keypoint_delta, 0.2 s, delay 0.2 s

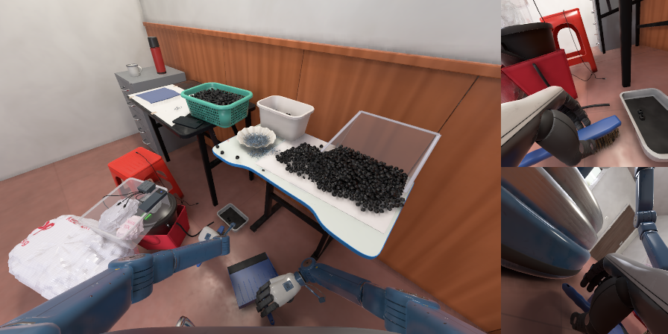R 87 1097 255, -48 85 -20, -75 -52 -40, 61, tips 21 25 176, 30 107 178, 6 107 178, -17 108 172, -39 110 155. L -219 1096 621, 9 93 36, 90 8 -43, 30, tips 21 -37 177, 29 -89 178, 5 -88 178, -18 -87 173, -39 -86 155. Head 0 40. Camera 1160, 0 65 76, 100 0 0

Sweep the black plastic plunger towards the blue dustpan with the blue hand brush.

R552443509490505500458467526t500491500i500509500m500510500r500510500l500510500 L544501478499498497532500494t499466489i500520493m501508497r501504499l500501500
